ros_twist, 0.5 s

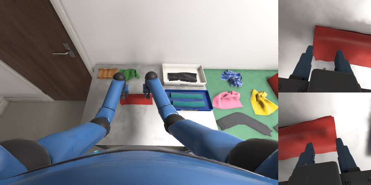R 552 -76 62, 0 -1 -100, -1 -100 1, 45. L 550 122 60, 0 1 -100, 1 -100 -1, 45. Base. Head 0 60. Camera 97 0 896, 50 0 -87, 0 -100 0

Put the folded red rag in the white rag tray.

right_twist: {linear: {x: -0.003, y: 0.006, z: -0.037}, angular: {x: 0.00, y: 0.00, z: 0.02}}
right_gripper: {position: 0.045}
left_twist: {linear: {x: -0.002, y: -0.010, z: -0.035}, angular: {x: -0.02, y: 0.02, z: -0.02}}
left_gripper: {position: 0.045}
cmd_vel: {linear: {x: 0.000, y: 0.000}, angular: {z: 0.000}}
head: {pan: 0.00, tilt: 0.00}
